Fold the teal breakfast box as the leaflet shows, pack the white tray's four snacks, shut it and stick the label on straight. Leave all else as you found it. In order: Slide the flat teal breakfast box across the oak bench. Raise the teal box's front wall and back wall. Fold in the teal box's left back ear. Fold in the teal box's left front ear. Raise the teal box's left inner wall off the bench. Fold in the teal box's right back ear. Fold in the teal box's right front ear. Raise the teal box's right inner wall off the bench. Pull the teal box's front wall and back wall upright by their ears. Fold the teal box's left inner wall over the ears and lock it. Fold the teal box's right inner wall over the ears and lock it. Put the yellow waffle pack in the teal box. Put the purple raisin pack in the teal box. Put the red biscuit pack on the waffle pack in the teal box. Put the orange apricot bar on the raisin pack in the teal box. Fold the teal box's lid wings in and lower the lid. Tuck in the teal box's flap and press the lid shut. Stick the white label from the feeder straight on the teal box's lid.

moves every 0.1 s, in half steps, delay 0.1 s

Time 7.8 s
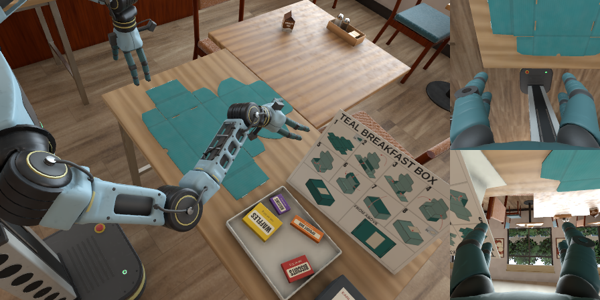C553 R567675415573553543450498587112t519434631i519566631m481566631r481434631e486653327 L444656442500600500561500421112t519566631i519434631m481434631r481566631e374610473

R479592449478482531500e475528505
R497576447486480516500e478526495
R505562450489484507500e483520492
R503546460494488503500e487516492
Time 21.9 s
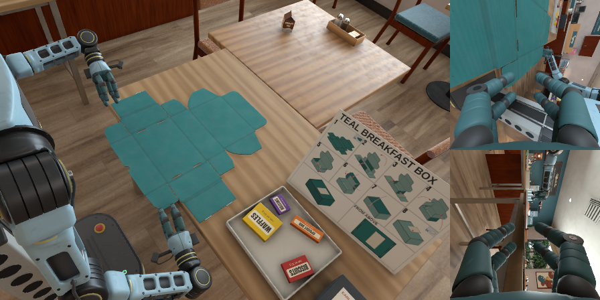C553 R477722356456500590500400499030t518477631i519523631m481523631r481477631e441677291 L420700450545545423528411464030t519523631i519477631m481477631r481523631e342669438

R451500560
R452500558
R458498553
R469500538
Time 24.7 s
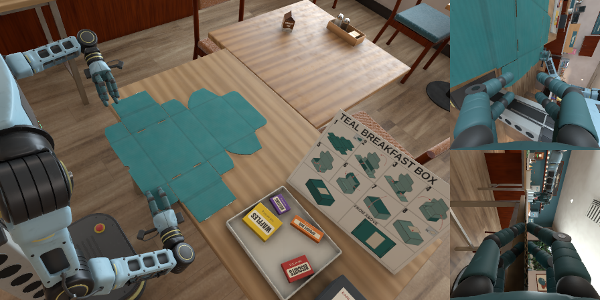C553 R466722370456500590499400500000t518495631i519508631m481508632r481494631e433679295 L420700450545545423527411464035t519526631i519475631m481474632r481525631e342669438

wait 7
R491498493
R480498485
R460498468
R438500451
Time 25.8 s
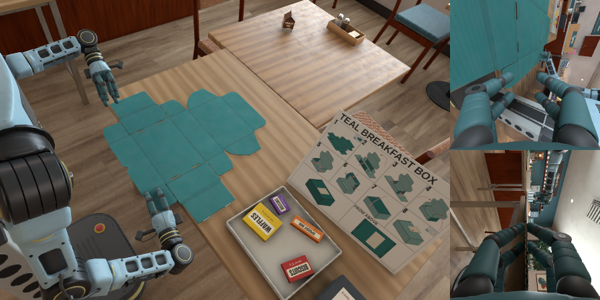C553 R464722368457500590499400500000t518495631i519509631m481508632r481494631e430678293 L420700450545545423527411464035t519526631i519475631m481474632r481525631e342669438

R420500437
R408500431
R405498429 L496500497
R405498429 L495500495
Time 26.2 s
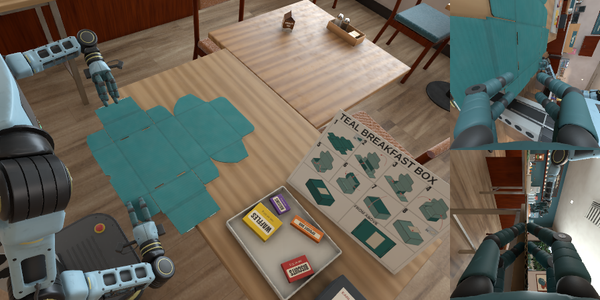C553 R451722358457500590499400500000t518495631i519509631m481508632r481494631e421675287 L420700450545545423527411464035t519526631i519475631m481474632r481525631e342669438

R405498427502498502500 L489504490
R407500427 L482506485
R407500427 L476510481
R405500427e453452463 L475512478
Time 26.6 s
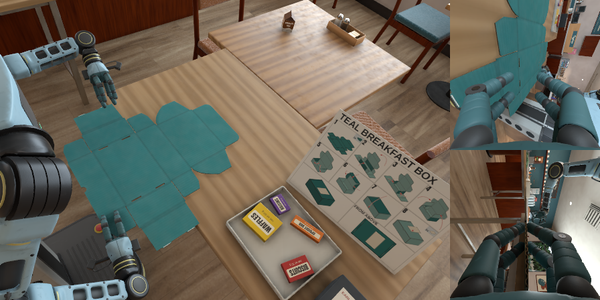C553 R433722345457500590500400500000t518495631i519509631m481508632r481494631e407666279 L417701448545545423528411464035t519526631i519475631m481474632r481525631e339669436

R407500429 L475512478
R410500431 L475510478
R425500443 L478508483
R445500458 L485506488
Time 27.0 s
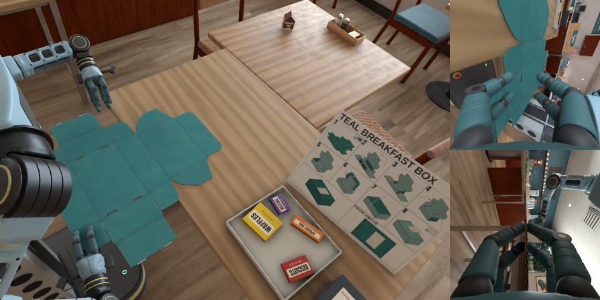C553 R419722334457500590500400499000t518495631i519509631m481508632r481494631e401660275 L413703445546545423527411464035t519526631i519475631m481474632r481525631e336669434

R467500475 L493504493
hold
hold
hold
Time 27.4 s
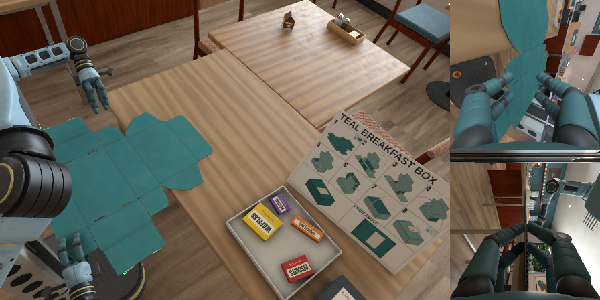C553 R413722330456499590500400499000t518495631i519509631m481508632r481494631e398657273 L412703444545545423527411464035t519526631i519475631m481474632r481525631e334669432

hold
hold
hold
R502500500
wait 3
L502512498
L503530496
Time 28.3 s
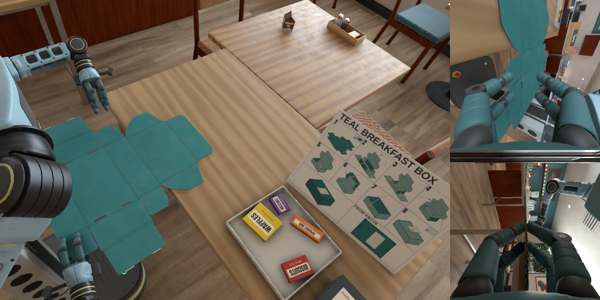C553 R414722330456499590500400499000t518495631i519509631m481508632r481494631e398657273 L412703444545545423527411464035t519526631i519475631m481474632r481525631e334669432

L503558492
L506580487
L518582474500498500500
L532566458
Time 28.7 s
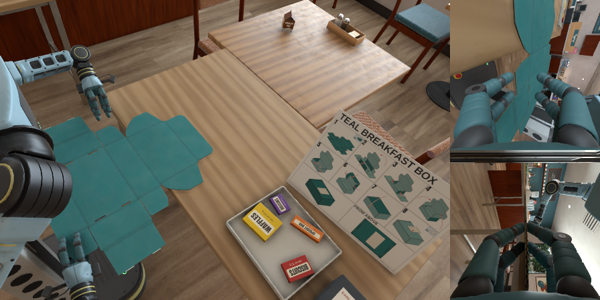C553 R414722330456499590500400499000t518495631i519509631m481508632r481494631e398657273 L413713442545545423527411464035t519526631i519475631m481474632r481525631e336670431

L542542443
L549520436
L551506434
L549502436
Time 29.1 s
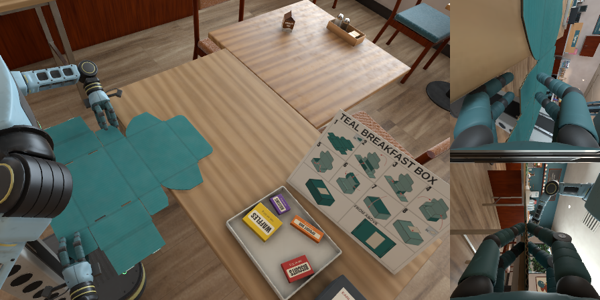C553 R414722330456499590500400499000t518495631i519509631m481508632r481494631e398657273 L421721432546545423527411464035t519526631i519475631m481474632r481525631e341674426

L539502449
L527500463
L515500480
hold
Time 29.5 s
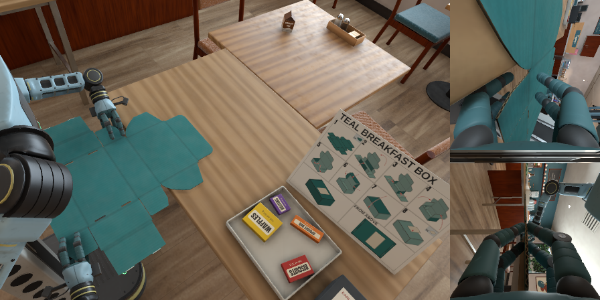C553 R414722330456499590500400499000t518495631i519509631m481508632r481494631e398657273 L426721425546545423528411464035t519526631i519475631m481474632r481525631e342675423

hold
Rt500510495i500484492
Lm500501499
Rt500511494i500482490m500480489r500519489 Lt500494500i500505500r500495500
Rt500513493i500479488m500477487r500522487
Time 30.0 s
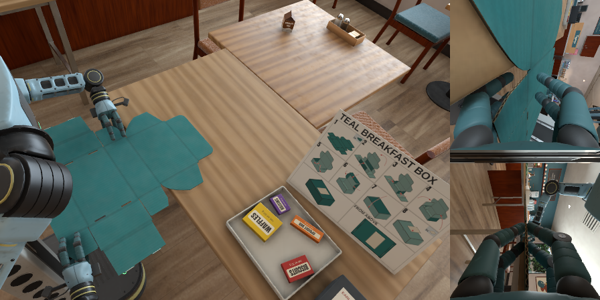C553 R414722330456499590500400499000t518495631i519509631m481508632r481494631e398657273 L427721424546545423527411464035t519526631i519475631m481474631r481525631e342676423

Rt500514493 Li500505500r500495500
Rm500477487 Lt500494500i500505500r500495500
Lt500494500i500505500r500495500
Lt500494500i500505500m500499501r500495500
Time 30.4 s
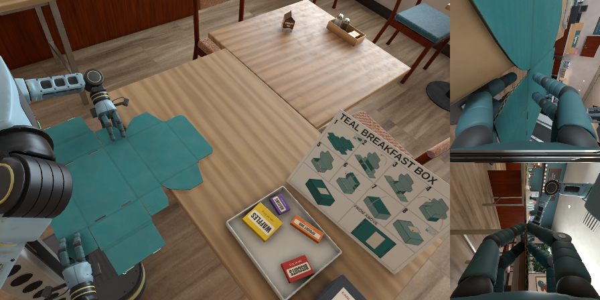C553 R414722330456499590500400499000t518495631i519508630m481507631r481494631e398657273 L427721424546545423527411464022t519518631i519481631m481475631r481519631e342676423

Lt500494500i500505500r500495500
Lt500494500i500505500r500495500
Lt500494500i500505500r500495500
Lt500494500i500505500r500495500
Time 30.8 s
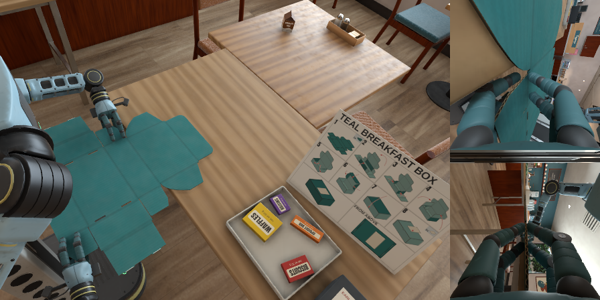C553 R414722330456499590500400499000t518495631i519508630m481507631r481494631e398657273 L427721424546545423527411464009t519511631i519486631m481474631r481514631e342676423

Lt500500499i500505500r500495500
Li500505500r500495500
Li500505500r500495500
Lt500499500i500503500m500502500r500497500
